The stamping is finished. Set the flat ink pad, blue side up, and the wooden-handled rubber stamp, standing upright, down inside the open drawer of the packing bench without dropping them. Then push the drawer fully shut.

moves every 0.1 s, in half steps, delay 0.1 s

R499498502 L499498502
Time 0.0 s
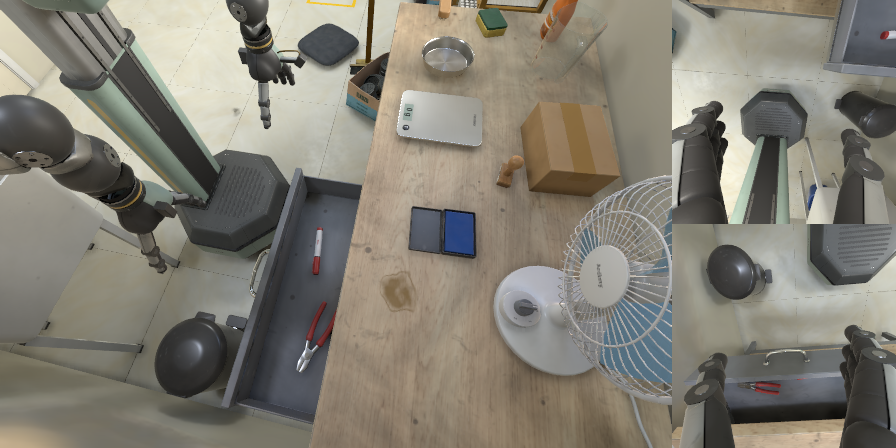C566 R418638310500600501521499598126t500425645i523574647m500574647r477574647e351552290 L460642402499600500480500402126t500576645i523426647m500426647r477426647e477544467

R498502504 L499502502
R497510503e503512499 L498512504e499514497
R497524501e500528500 L497526503e501528498
R497536501e503538499 L497536501e499540497
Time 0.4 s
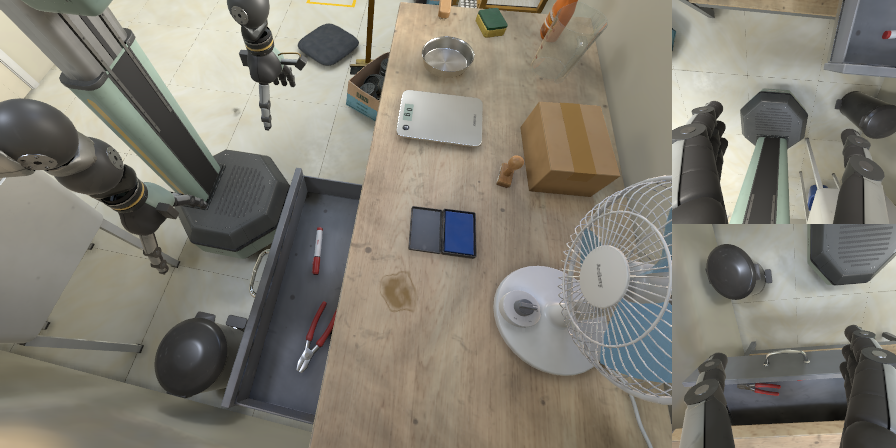C566 R418641310500600501521499598126t500425645i523574647m500574647r477574647e351553289 L460644402499600500480500402126t500576645i523426647m500426647r477426647e477545467

R499544502e504538500 L499546502e499546497
R498546504e505534498 L499548502e499546497
R501542503e505534498 L499544502e499542497
R497544503e503540499 L498542504e499544497
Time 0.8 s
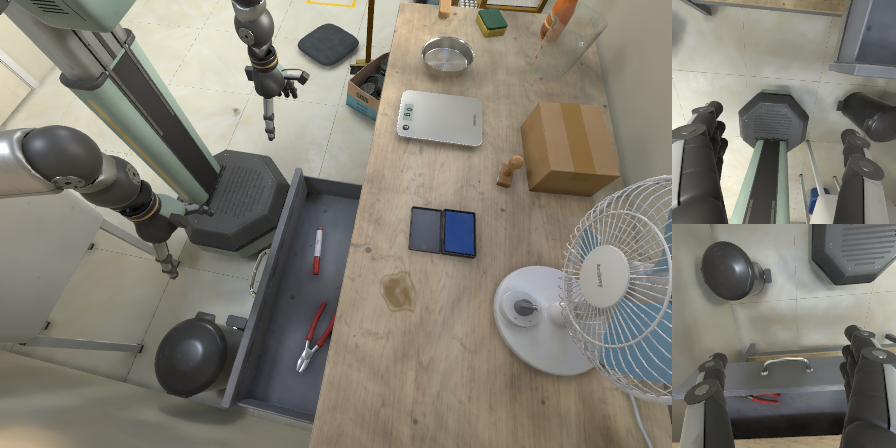C566 R418651310500600501521499598126t500425645i523574647m500574647r477574647e351561289 L460655401499600500480500402126t500576645i523426647m500426647r477426647e477554467

R497540501e502540501 L498540504e500544500
R499532502e503532499 L497532501e499536497
R499528502e503530499 L499530502e499532497
R497530503e503532499 L499530502e499534497
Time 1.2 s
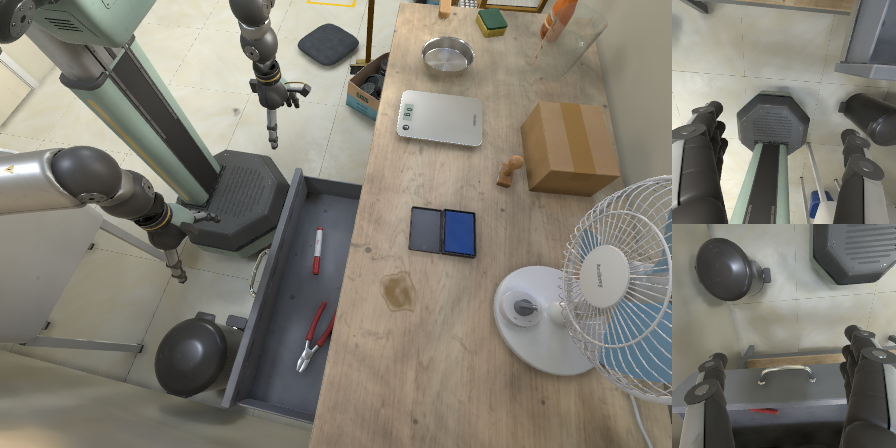C566 R418659310500600501521499598126t500425645i523574647m500574647r477574647e351570289 L460663402499600500480500402126t500576645i523426647m500426647r477426647e477563467

R499532502e503534499 L499534502e501536498
R499538502e503538499 L497538501e499540497
R499538502e503540499 L497538501e499542497
R499538502e503538499 L499538502e500542500
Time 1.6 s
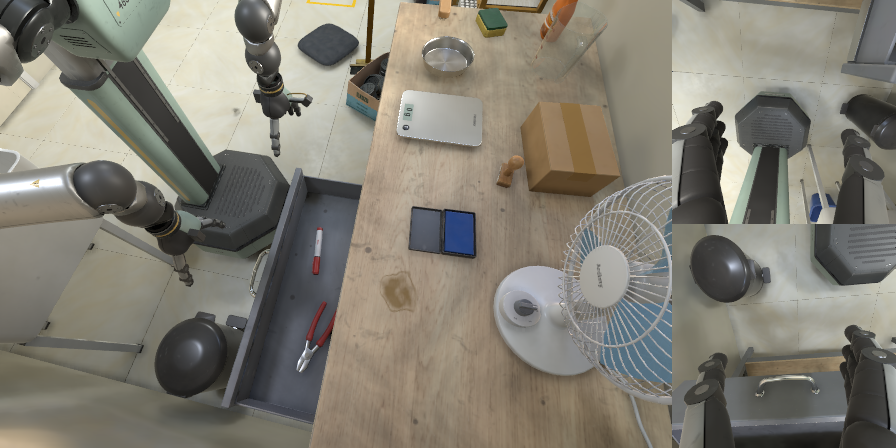C566 R418668310500600501521499598126t500425645i523574647m500574647r477574647e351578289 L460671402499600500480500402126t500576645i523426647m500426647r477426647e477571467

R497538503e503540499 L498540504e500542500
R497530503e500542500 L498532504e500536500
R499518502e500532500 L499518502e500524500
hold
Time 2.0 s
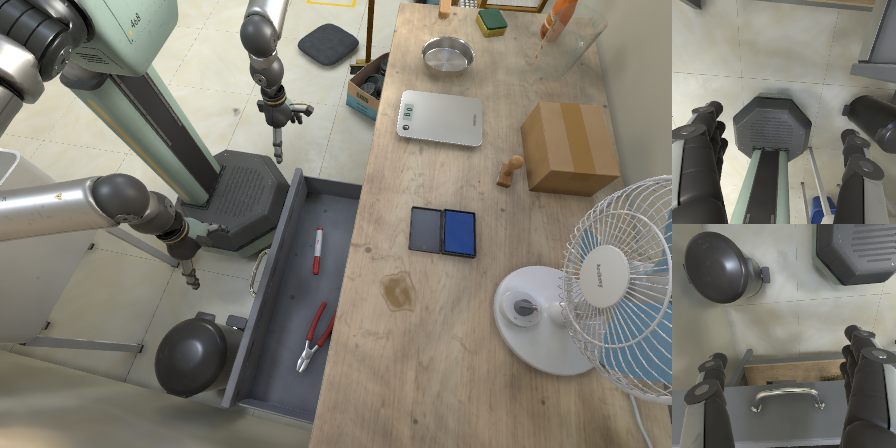C566 R418675310500600501521499598126t500425645i523574647m500574647r477574647e351587290 L460679402499600500480500402126t500576645i523426647m500426647r477426647e477580467

hold
hold
hold
hold
hold
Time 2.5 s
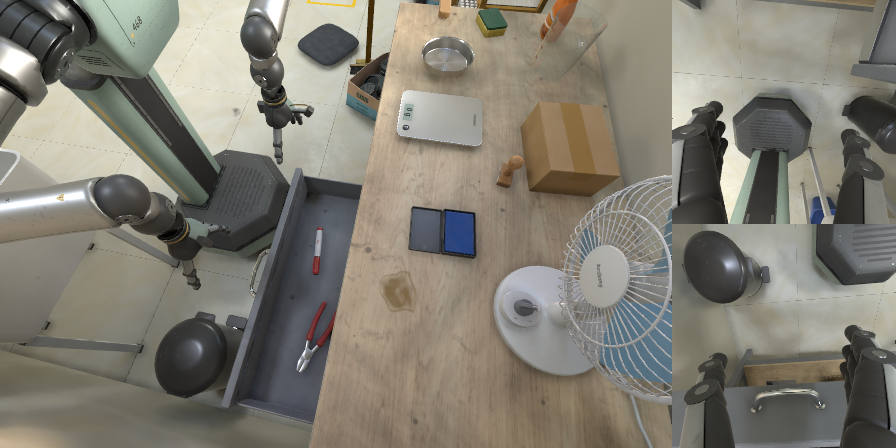C566 R418676310500600501521499598126t500425645i523574647m500574647r477574647e351589290 L460679402499600500480500402126t500576645i523426647m500426647r477426647e477581467

Ri500506498r500506498
Ri500516492r500516492
Ri500517491r500517491
Ri500523485r500523485
Ri500517488r500517488
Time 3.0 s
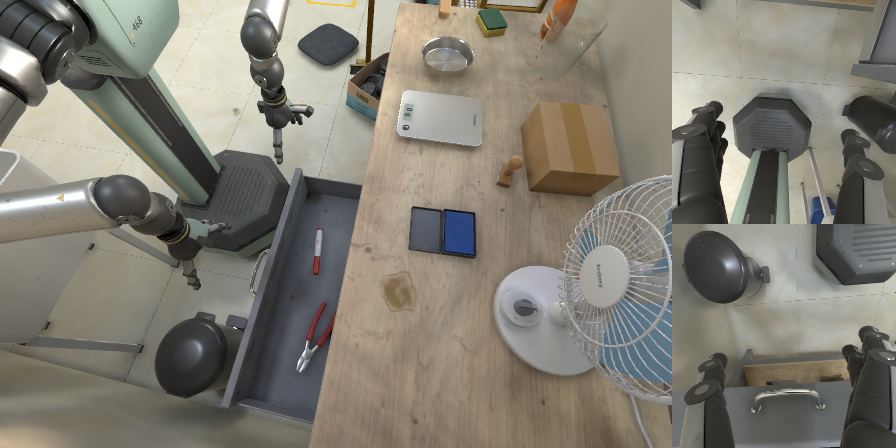C566 R418676310500600501521499598126t500425645i523588640m500574647r477588640e351589290 L460679402499600500480500402126t500576645i523426647m500426647r477426647e477581467

hold
hold
hold
R512496503496500485500t500502500i500501499m500498500r500501499
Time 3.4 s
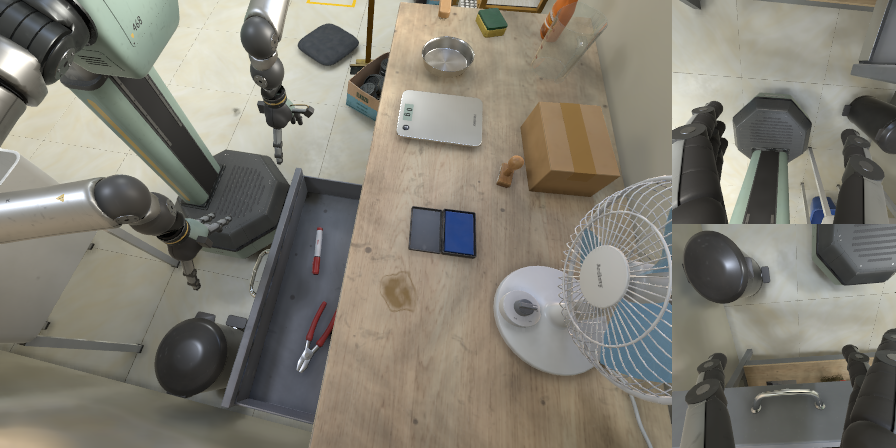C566 R418676310500600501521499598126t500424645i523602630m500574647r477602630e351589290 L460679402499600500480500402126t500576645i523426647m500426647r477426647e477581467

R526494505493498466500t500503500e438552524
R532494506489498451500t500509503i500499501m500486504r500499501e406578547
R535492505486498443500t500501500i500501499m500499500r500501499e384604576
R546490506485500441500t500503501i500501499m500496501r500501499e392622600
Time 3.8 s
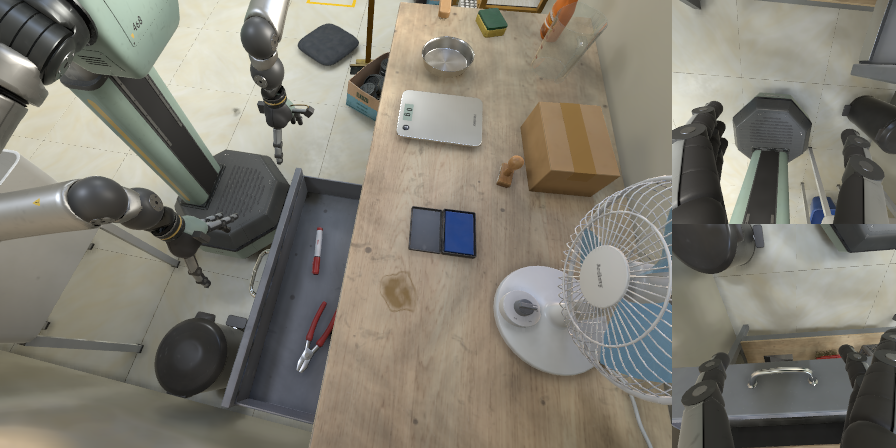C566 R425675311527596496519499598121t500429646i523601630m500567648r477601630e339600295 L460679402499600500480500402126t500576645i523426647m500426647r477426647e477581467

R559484505487500448500t500514503i500499501m500479503r500499501e429606593 L499500502
R587468507491500467500t500499499i500501499m500503498r500501499
R609456508t500503501i500501499m500496501r500501499
R607458507499498497500t500493497i500502498m500513496r500502498
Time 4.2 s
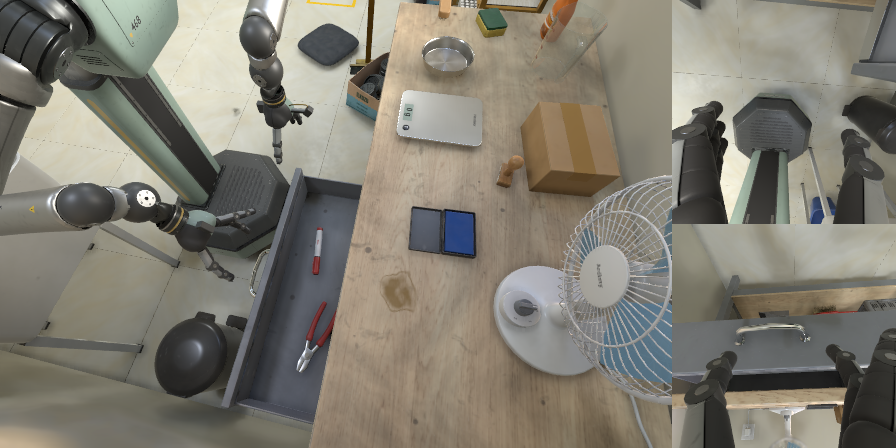C566 R441669312555582488520501598107t500434647i523601631m500559650r477601631e327618308 L460679402499600500480500402126t500576645i523426647m500426647r477426647e477581467

R594464506
R578470507
R553478504i500503497r500503497e571416464
R536486499e543470487
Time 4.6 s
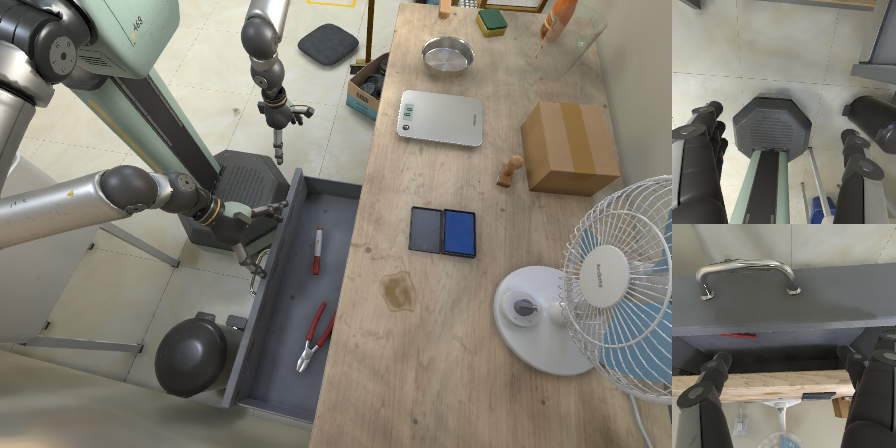C566 R461663313555583488519501598122t500429645i523600631m500569647r477600631e352599291 L460680401499600500480500402126t500576645i523426647m500426647r477426647e477581467

R530492501e531520499
R531492503e532546506
R533492504
R533492504
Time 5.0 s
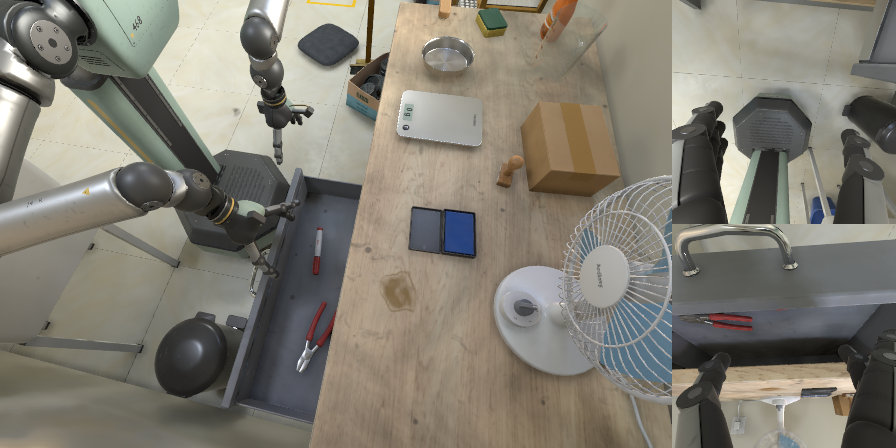C566 R469661312556582489519500598123t500429645i523601631m500569646r477601631e360599290 L460679401499600500480500402126t500576645i523426647m500426647r477426647e477581467

R533492504
R553488504500500500500
R583484505
R608478510502498501500
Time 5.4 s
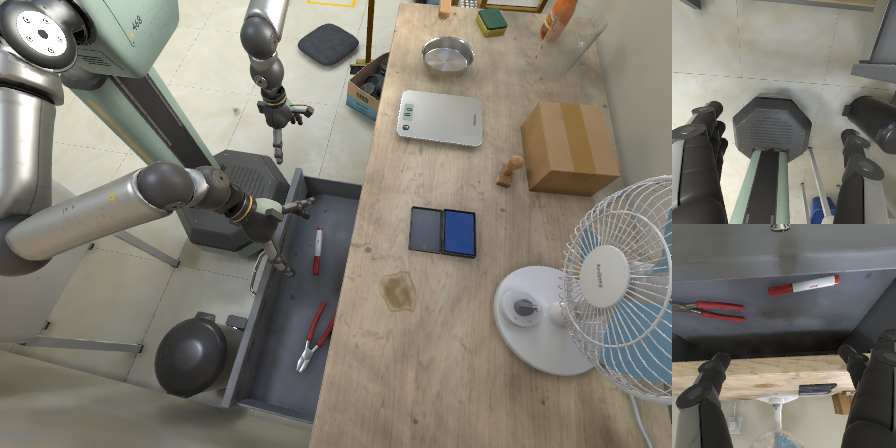C566 R479659313556582490518500598123t500428645i523601631m500569646r477601631e370610293 L460680402499600500480500402126t500576645i523426647m500426647r477426647e477581467

R619472513e631542545
R621468514e629524550
R621468514501500498500
R621470514
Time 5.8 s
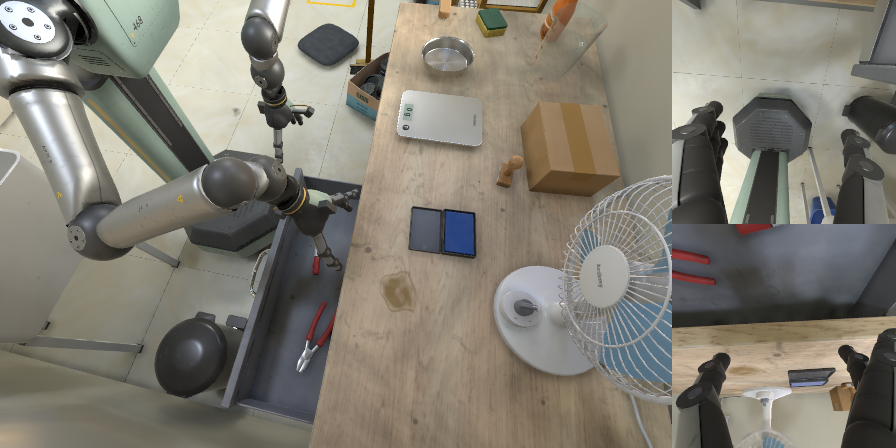C566 R506654315555583492517499599123t500428645i523600631m500569646r477600631e397619302 L460680402499600500480500402126t500576645i523426647m500426647r477426647e477581467

R624476513499498497500
R629482511
R626488507501500498500
R617492503
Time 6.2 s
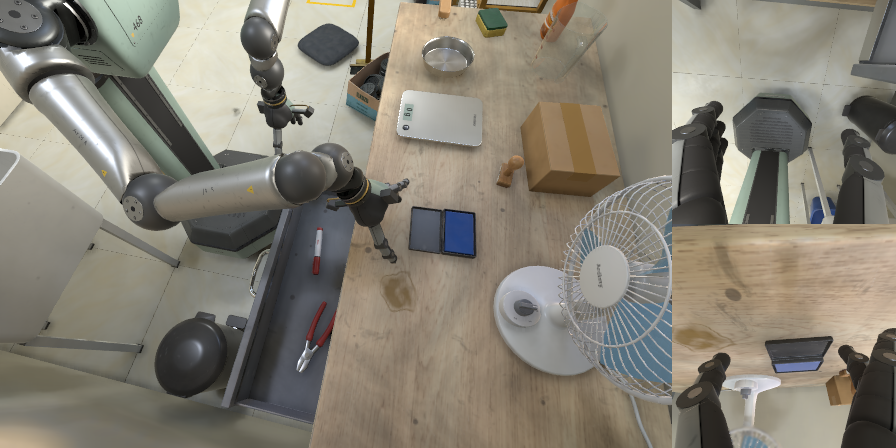C566 R534650318556583493515498599123t500428645i523600631m500569646r477600631e421613313 L460680402499600500480500402126t500576645i523426647m500426647r477426647e477581467

R600496498
R584500494
R570502492e561444568
R555502490e555442572
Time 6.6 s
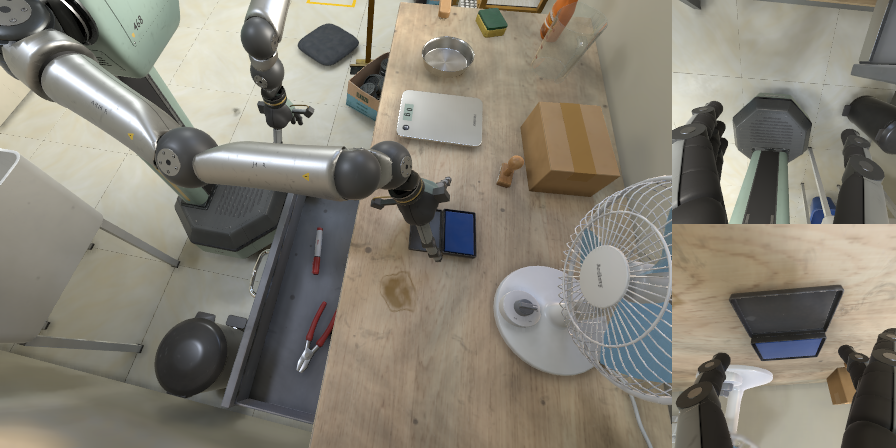C566 R556650318556583493515498599123t500428645i523600631m500569646r477600631e439600327 L460680402499600500480500402126t500576645i523426647m500426647r477426647e477581467

R538504493501500498500e545442569
R516504499e527458546
Re509488515
hold
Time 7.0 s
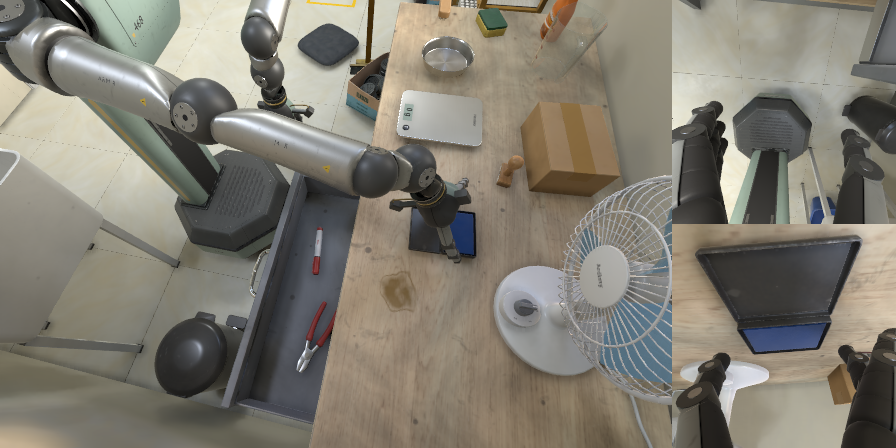C566 R564650317556583494515498599123t500428645i523600631m500569646r477600631e448589340 L460680402499600500480500402126t500576645i523426647m500426647r477426647e477581467

R494500499
hold
hold
hold
